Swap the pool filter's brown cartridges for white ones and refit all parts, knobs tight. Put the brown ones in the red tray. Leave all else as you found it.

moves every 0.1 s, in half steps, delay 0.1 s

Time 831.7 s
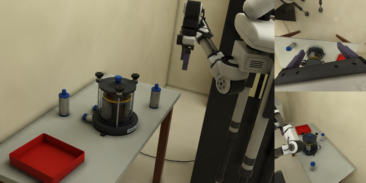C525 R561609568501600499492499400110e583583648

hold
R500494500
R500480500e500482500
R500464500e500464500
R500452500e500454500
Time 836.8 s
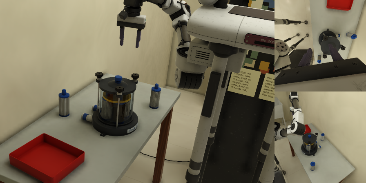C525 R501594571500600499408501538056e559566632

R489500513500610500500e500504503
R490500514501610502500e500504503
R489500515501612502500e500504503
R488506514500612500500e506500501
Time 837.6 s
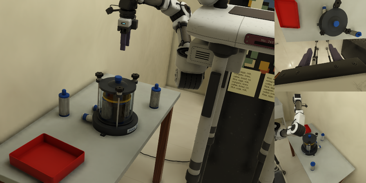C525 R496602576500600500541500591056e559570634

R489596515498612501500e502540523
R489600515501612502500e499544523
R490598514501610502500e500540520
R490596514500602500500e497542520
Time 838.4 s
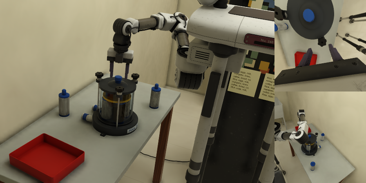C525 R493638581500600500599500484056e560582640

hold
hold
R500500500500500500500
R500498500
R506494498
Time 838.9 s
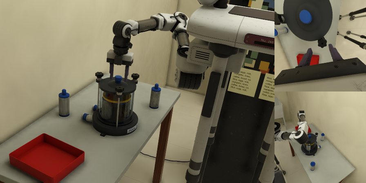C525 R493639581500600500598500481056e560582640

R513490498500498500500
R513496498
R507506500
R500528500
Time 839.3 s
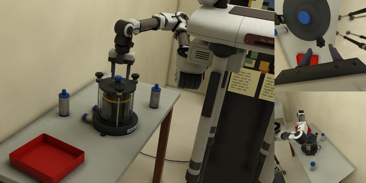C525 R495638581500600500598500482056e562582641

R500546500
R500556500
R500556500
R501544502
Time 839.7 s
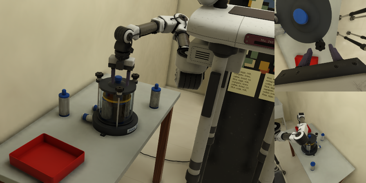C525 R495648581500600500598500482056e561585642

R500526500
R500510500
hold
hold
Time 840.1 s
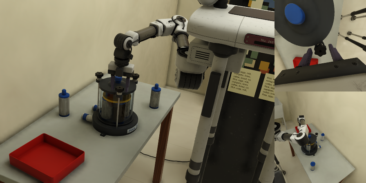C525 R495653581500600500598500482056e560586642

R500500500500500500460
R500500500500500500460
R500500500500500500460
R500500500500500500460
R500500500500500500461
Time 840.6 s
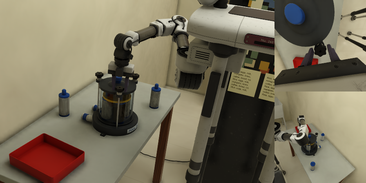C525 R495653581500600500598500482037e560586642

hold
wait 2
R498500501500452500500e494528509
R498500501500402500500
R497500500500380500500
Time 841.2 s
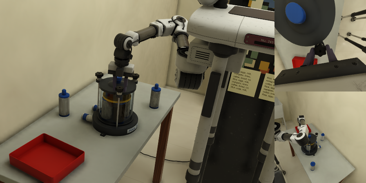C525 R495653581500600500600500504037e559591644

R497500500502378499500
R497500500502378499500e482554513
R497500500502378499500
R497500500502378499500
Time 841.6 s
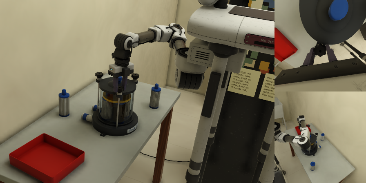C525 R495653581500600500561500579037e557602646

R497500500502378499500
R497500500502380499500e488518501
R497500500503380500500e494502499
R497500500503378500500
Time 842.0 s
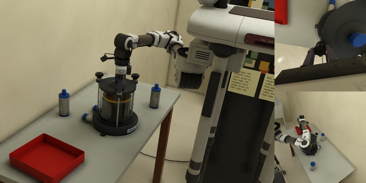C525 R495653581500600499479501598037e555607647

R497500500503378500500e496494498
R497500500503378500500e496490498
R497500500503378500500e499486498
R497500500503378500500e497494500
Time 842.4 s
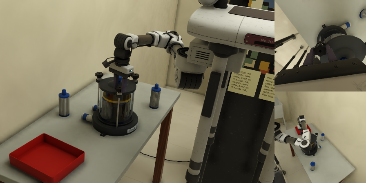C525 R495653581500600499411501546037e555607647

R497500500503378500500
R497500500503378500500e497494500
R497500500501378502500e499494498
R499500498501380502500e503494500
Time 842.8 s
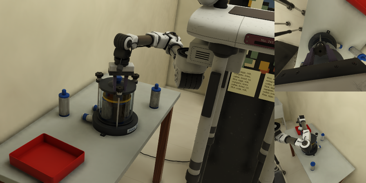C525 R495652581501600499408501461037e555607647

R497500500501378502500e503494500
R500500500501378502500
R498500501501378502500e500494497
R498500501501378502500
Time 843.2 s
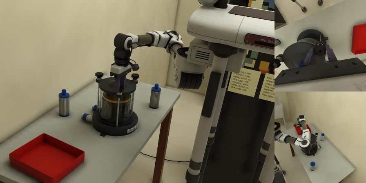C525 R495652581500600500471500404037e555607647

R497500500501388502500
R497500500500428500500
R499500498500472500500
hold
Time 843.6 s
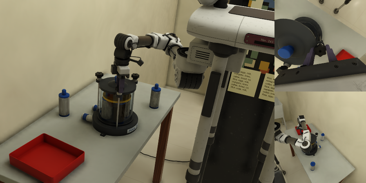C525 R495652581500600500535500406037e554610647

hold
R500500500501500502510
hold
hold
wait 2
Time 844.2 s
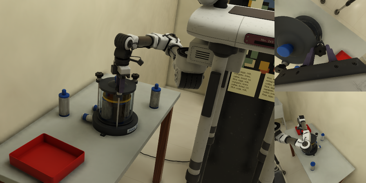C525 R495652581500600500535500406046e554610647

hold
R498500501500526500500
R500500500500572500500e508466497
R500500500500606500500
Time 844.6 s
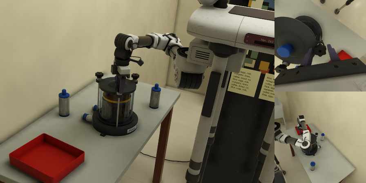C525 R495652581500600500523500403047e555607647

R500500500498618501500
R500500500498620501500
R500500500498620501500
R500500500498620501500
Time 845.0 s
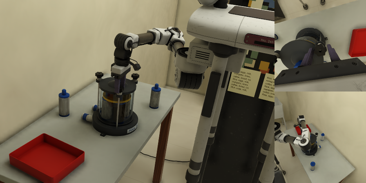C525 R495652581500600500442500419047e557598645

R500500500498620501500
R500500500500620500500
R500500500500620500500
R500500500498618501500e507480493
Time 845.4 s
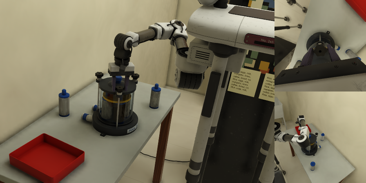C525 R495652581500600500400500492047e559588643

R500500500500618503500e505490497
R500500500500620503500e501504502
R500500500500620500500e502494499
R500500500498620501500e498506501
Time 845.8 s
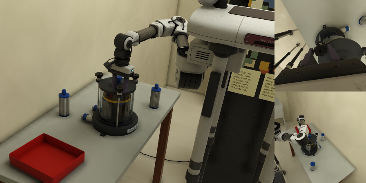C525 R495652581500600500429500570047e560587643

R498498501498620501500e501504502
R500500500498620501500e500508503
R500500500500620500500e498502501
R500500500500620500500e497502500
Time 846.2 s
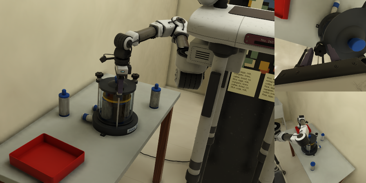C525 R495652581500600500507500600047e560588643

R500500500500620500500e499498498
R500500500500618500500e498502501
R500500500500618500500e501498502
R500500500500620503500e500502500
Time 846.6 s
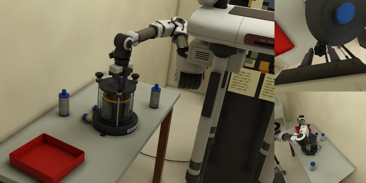C525 R495652581500600500580500560047e560588643

R500500500501620502500
R500500500500594500460
R500500500500548500460
R500500500500514500460
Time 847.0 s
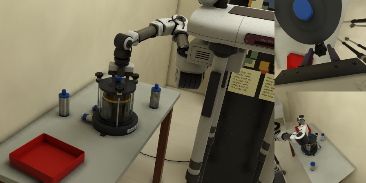C525 R495652581500600500600500490047e561584641

hold
R500500500500500500460
R498500501498500501490
R498500501498474501490e497524507
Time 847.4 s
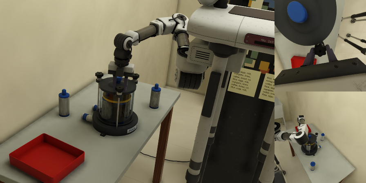C525 R495652581500600500599500488037e561583641

R498500501500426500490
R498500501500392500500
R500500500500380500500
R500500500502376499500
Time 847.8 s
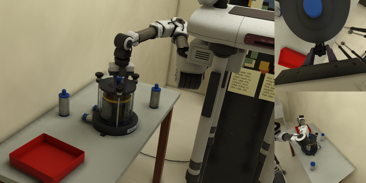C525 R495652581500600500591500541037e559592644

R500500500502376499500e484552512
R498500501502378499500
R498500501502380499500
R498500501502380499500
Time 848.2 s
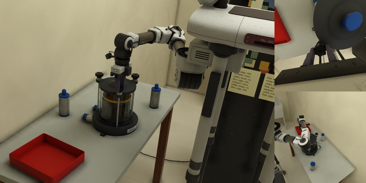C525 R495652581500600499526501597037e557603646

R498500501502378499500e487528502
R498500501504378499500e493504500
R498500501504378499500
R498500501503378500500e499492498
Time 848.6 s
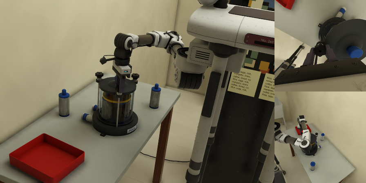C525 R495652581500600499442501582037e555608647

R498500501503378500500e499490498
R498500501503380500500e499488498
R498500501503380500500e499490498
R498498501503378500500
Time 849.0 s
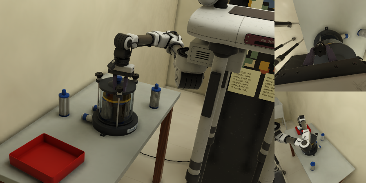C525 R495652581501600499400501508037e555606647

R498500501503378500500e497498500
R498498501503378500500e497496500
R498498501503378500500e503486500
R498498501501378502500e502494499
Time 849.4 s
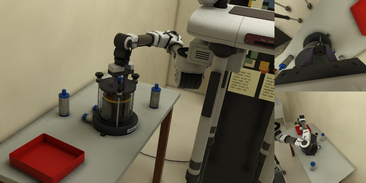C525 R495652581501600499430500429037e555607647

R498498501501380502500e497504500
R498498501501380502500e502494499
R498500501501378502500e499498498
R498500501501404502500
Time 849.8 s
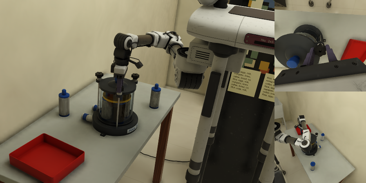C525 R495652581501600499510499400037e555607647

R498500501501452502500
R498500501501486502500
hold
hold
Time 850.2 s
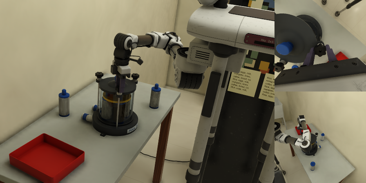C525 R495652581501600500542499409037e554608647

R498500501501502502510
hold
hold
hold
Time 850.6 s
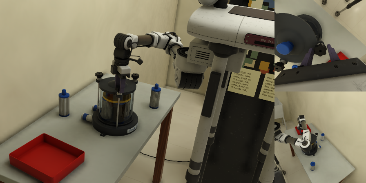C525 R495652581500600500541500409047e554608647

R500500500501526502500
R500500500501572502500
R502500499498608501500
R502500499498620501500
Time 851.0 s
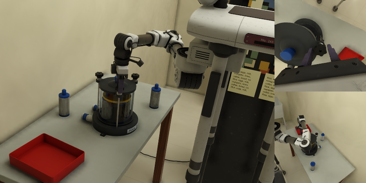C525 R495652581500600500498500400047e556604646

R500500500498622501500
R500500500498622501500
R500500500498622501500e515446487
R500500500500622500500
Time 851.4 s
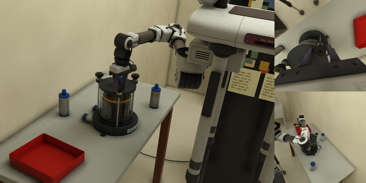C525 R495652581500600500422500438047e559594645

R500500500500622500500
R500500500498620501500e507484495
R500500500500620503500e506492498
R500500500500622503500e502506503
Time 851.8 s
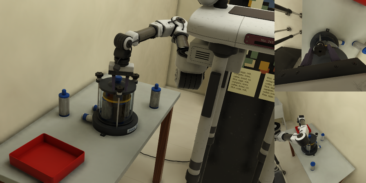C525 R495652581500600500402500520047e560588643

R500498500498622501500e503494498
R500500500498622501500e498506501
R500500500500622500500e499494498
R500500500500620500500e497504502
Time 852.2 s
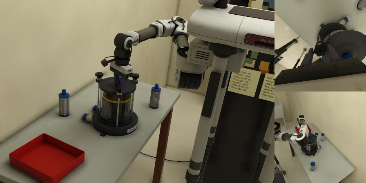C525 R495652581500600500453500588047e560587643

R500500500500620500500e500500500
R500500500498622501500e498510501
R500500500500622503500e502498499
R500500500501622502500e498502501
